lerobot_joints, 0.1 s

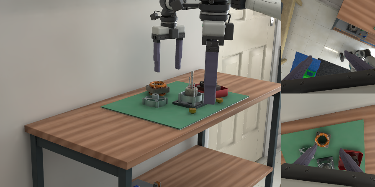R joints 105 41 -108 72 -76 87 -102, 560 -303 920, -1 0 -100, -76 -65 1, 90. L joints -17 120 23 94 119 -92 15, 408 447 1045, 0 0 -100, 0 -100 0, 128. Torso joints 309. Base. Camera 432 1514 1343, 12 -95 -28, -99 -13 2
{"right_j1.pos": 105.1, "right_j2.pos": 40.9, "right_j3.pos": -107.6, "right_j4.pos": 71.7, "right_j5.pos": -76.5, "right_j6.pos": 86.9, "right_j7.pos": -101.6, "right_grip.pos": 70, "left_j1.pos": -16.6, "left_j2.pos": 120.0, "left_j3.pos": 23.3, "left_j4.pos": 93.7, "left_j5.pos": 118.8, "left_j6.pos": -92.0, "left_j7.pos": 14.7, "left_grip.pos": 100, "t1.pos": 309.2, "forward.pos": 0.0, "left.pos": 0.0, "turn_left.pos": 0.0}

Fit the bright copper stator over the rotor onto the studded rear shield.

{"right_j1.pos": 101.1, "right_j2.pos": 35.0, "right_j3.pos": -107.5, "right_j4.pos": 61.4, "right_j5.pos": -76.8, "right_j6.pos": 85.0, "right_j7.pos": -102.3, "right_grip.pos": 70, "left_j1.pos": -16.6, "left_j2.pos": 120.0, "left_j3.pos": 23.3, "left_j4.pos": 93.6, "left_j5.pos": 118.8, "left_j6.pos": -92.0, "left_j7.pos": 14.6, "left_grip.pos": 100, "t1.pos": 309.2, "forward.pos": 0.0, "left.pos": 0.0, "turn_left.pos": 0.0}
